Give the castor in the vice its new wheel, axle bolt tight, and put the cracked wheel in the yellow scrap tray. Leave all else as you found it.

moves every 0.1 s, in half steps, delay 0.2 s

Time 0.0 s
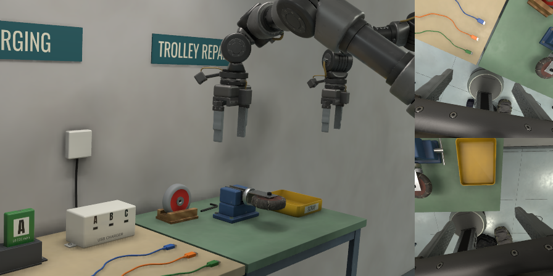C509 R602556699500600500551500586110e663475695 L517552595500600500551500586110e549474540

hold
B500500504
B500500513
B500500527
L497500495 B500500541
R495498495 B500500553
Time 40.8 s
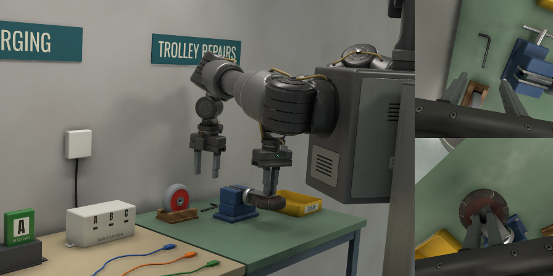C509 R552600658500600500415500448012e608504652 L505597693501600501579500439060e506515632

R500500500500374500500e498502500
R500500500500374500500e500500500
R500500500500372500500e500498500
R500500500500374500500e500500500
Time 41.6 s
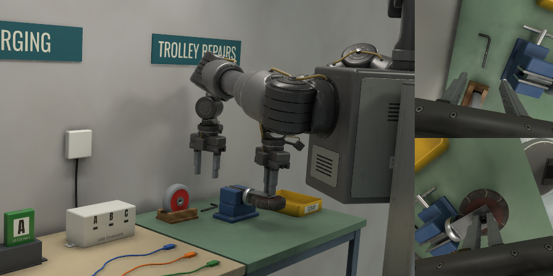C509 R552600658500600500559500419012e608504652 L505597693501600501579500439060e506515632

R500500500500392500500
R500500500500434500500
hold
hold
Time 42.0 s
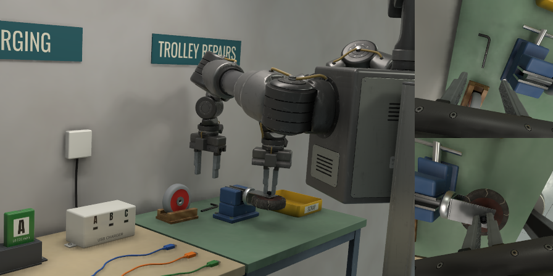C509 R552600658500600500598500482012e608502651 L505597693501600501579500439060e506515632

R500500500500500500500
R500500500500500500510
hold
hold
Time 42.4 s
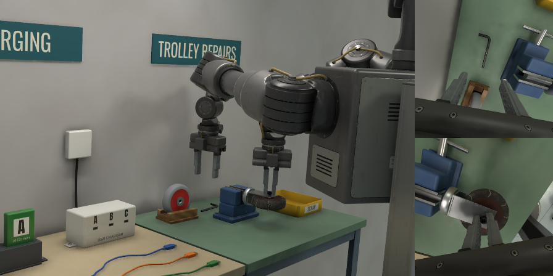C509 R552600658500600500599500488012e608501650 L505597693501600501579500439060e506515632

hold
R500500500500502500500
R500500500500536500500
R500500498500582500500
R500498500500616500500
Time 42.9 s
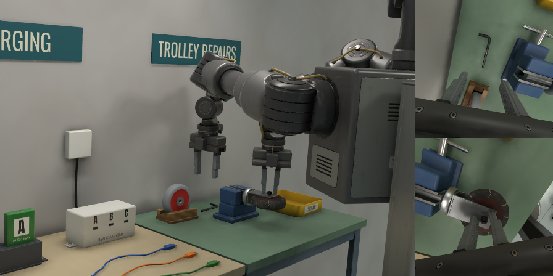C509 R552600658500600500599500487022e608501650 L505597693501600501579500439060e506515632

R500500500500624500500
R500500500500624500500
R500500498500624500500
R502500500500626500500
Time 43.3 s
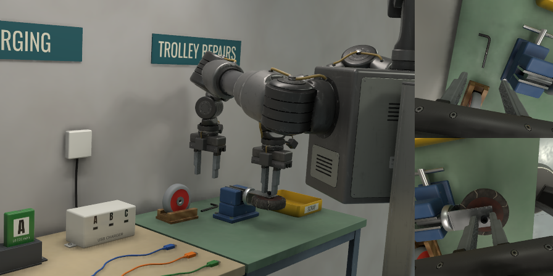C509 R552600658500600500572500431022e609506653 L505597693501600501579500439060e506515632

R502500500500628500500e505524509
R502500500500628500500e503510505
R500500500500626500500e500500500
R498500498500626500500e498496498
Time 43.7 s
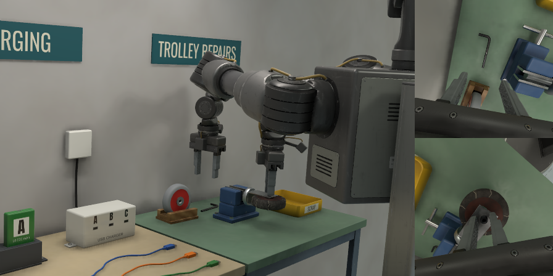C509 R552600658500600500498500400022e610511655 L505597693501600501579500439060e506515632

R500500498500626500500e496498497
R500500498500626500500e498504500
R502498500500626500500e498502500
R500500500500626500500e500500500
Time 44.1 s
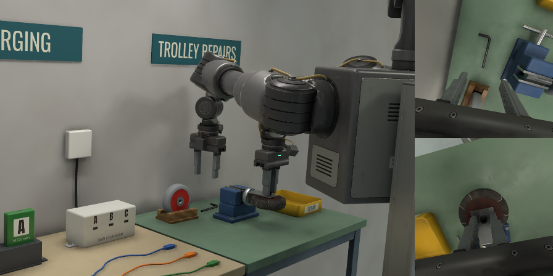C509 R552600658500600500433500426022e610511655 L505597693501600501579500439060e506515632

R500500500500626500500e496498497
R500500498500626500500e496498497
R500500498500626500500e500500500
R500498500500626500500e500500500
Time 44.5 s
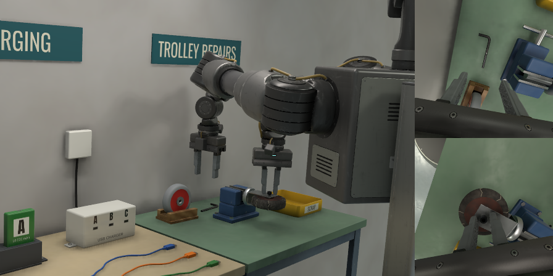C509 R552600658500600500400500500022e610511655 L505597693501600501579500439060e506515632

R502500500500626500500e500500500
R502500500500626500500e500502500
R500500500500626500500e500502500
R500500500500626500500e500500500
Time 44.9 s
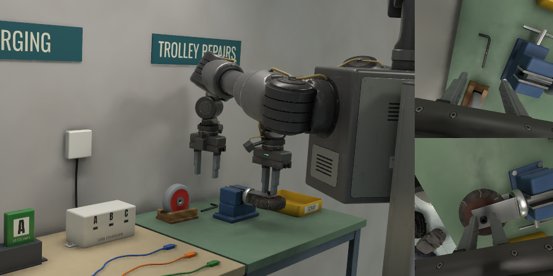C509 R552600658500600500440500580022e610511655 L505597693501600501579500439060e506515632

R500500500500622500500e500500500
R500500498500588500500
R500500500500546500500
hold
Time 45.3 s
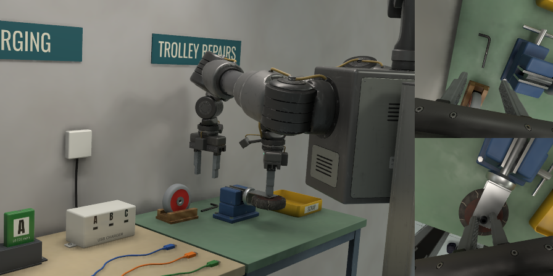C509 R552600658500600500518500598022e610512655 L505597693501600501579500439060e506515632

R500498500500500500478
hold
hold
hold
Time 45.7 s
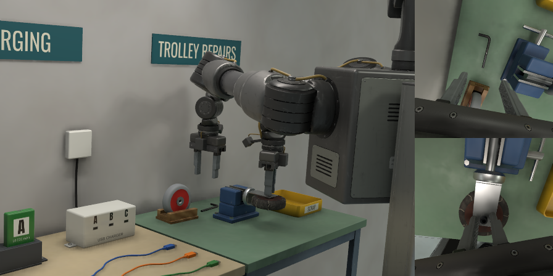C509 R552600658500600500537500593022e610512655 L505597693501600501579500439060e506515632

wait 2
R500500500500498500500
R500500500500464500500
R500500500500418500500e495474491
R500500500500386500500
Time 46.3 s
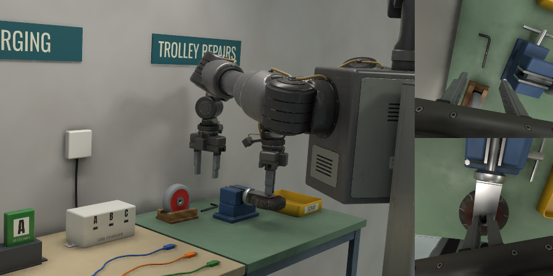C509 R552600658500600500536500593012e610512655 L505597693501600501579500439060e506515632

R500500500500376500500
R500500500500374500500
R500500500500372500500
R500500500500374500500e495484491
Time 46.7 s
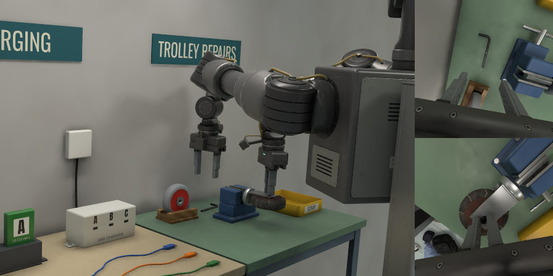C509 R552600658500600500464500593012e609507653 L505597693501600501579500439060e506515632

R500500500500374500500e497494495
R500500500500374500500e500500500
R500500500500374500500e500500500
R500500500500374500500e500500500
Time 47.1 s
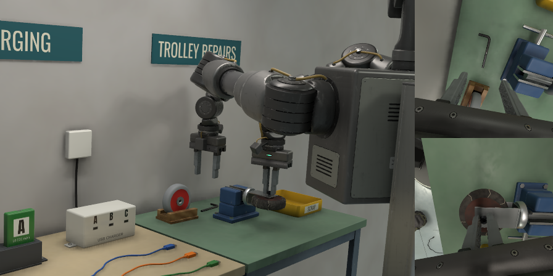C509 R552600658500600500407500536012e608504652 L505597693501600501579500439060e506515632

R500500502500372500500e500500500
R500500502500372500500e500500500
R500500502500374500500e502504502
R500500500500374500500e502504502
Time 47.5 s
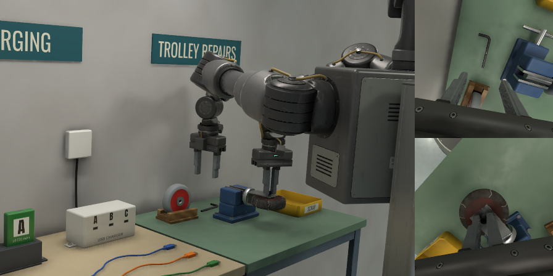C509 R552600658500600500406500465012e608504651 L505597693501600501579500439060e506515632

R500500500500374500500e502502502
R498500500500374500500e502498500
R498500500500372500500e500500500
R498500500500372500500e500500500
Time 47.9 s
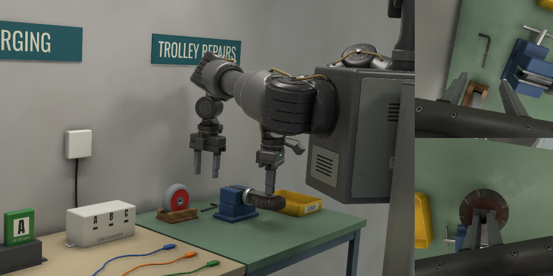C509 R552600658500600500472500404012e608504652 L505597693501600501579500439060e506515632

R498500500500372500500e500496498
R498500500500372500500e500494498
R498500500500374500500e502498500
R498500500500372500500
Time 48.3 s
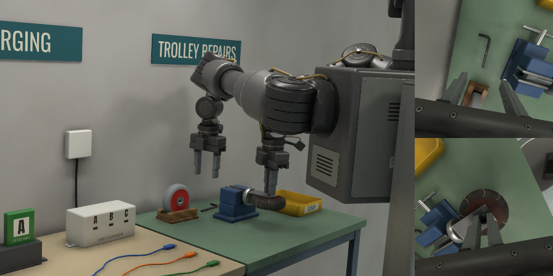C509 R552600658500600500552500415012e608504652 L505597693501600501579500439060e506515632

R498500500500376500500
R500500500500410500500
R500500500500456500500
hold
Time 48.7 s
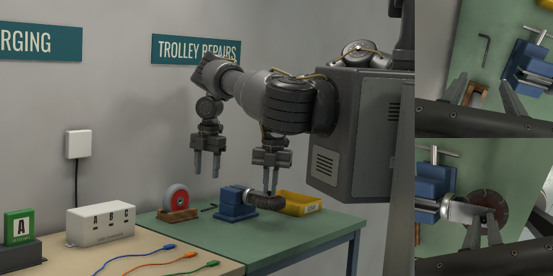C509 R552600658500600500596500471012e608501650 L505597693501600501579500439060e506515632

hold
R500500500500500500510
hold
hold
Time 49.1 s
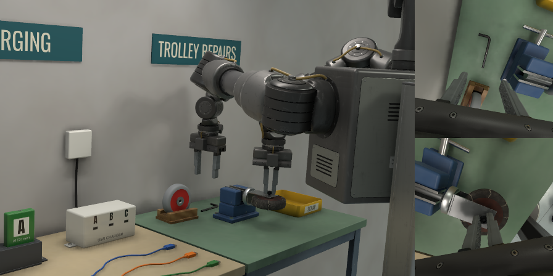C509 R552600658500600500599500490012e607500650 L505597693501600501579500439060e506515632

hold
R500500498500504500500
R500498498500538500500
R500498498500582500500
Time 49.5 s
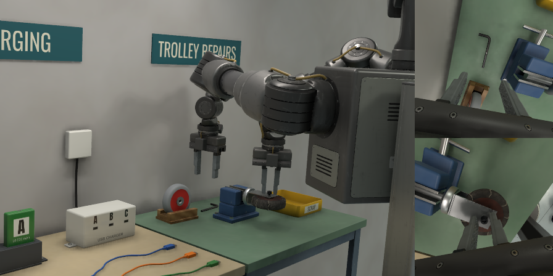C509 R552600659500600500599500490022e607500650 L505597693501600501579500439060e506515632

R500500500500614500500
R500500502500624500500
R502500502500624500500
R502500500500626500500
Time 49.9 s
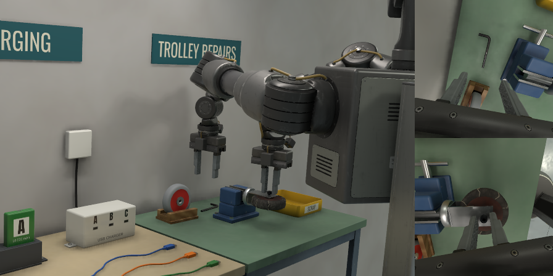C509 R552600658500600500580500440022e608503651 L505597693501600501579500439060e506515632

R500500498500626500500
R500500498500626500500
R500500500500626500500e505518507
R500500500500628500500e502506502
